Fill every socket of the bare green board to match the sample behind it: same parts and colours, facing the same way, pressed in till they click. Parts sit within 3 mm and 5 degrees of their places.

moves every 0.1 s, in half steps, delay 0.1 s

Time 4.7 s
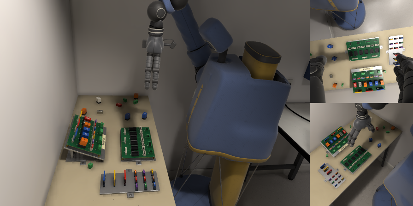C528 R505597489500600500493500400152t500408677i515590678m485590678e519505601

R503498497
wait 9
B499502499
B497507498
B494514496
B491521494
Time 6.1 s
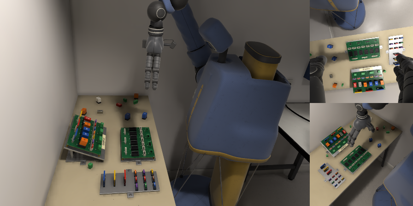C528 R505597488500600500493500400152t500408677i515590678m485590678e520505600

B488528492
B485535490
B483541488
B481547487
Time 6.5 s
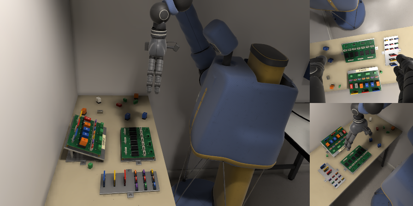C528 R508597479500600500491500400152t500408677i515590678m485590678e525505590

B478553485
B476558484
B475562483
B474565482
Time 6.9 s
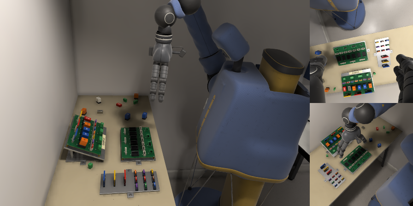C528 R513597461500600500486500401152t500408677i515590678m485590678e534505571

B473567481
B472568481
B471570480
B471570480
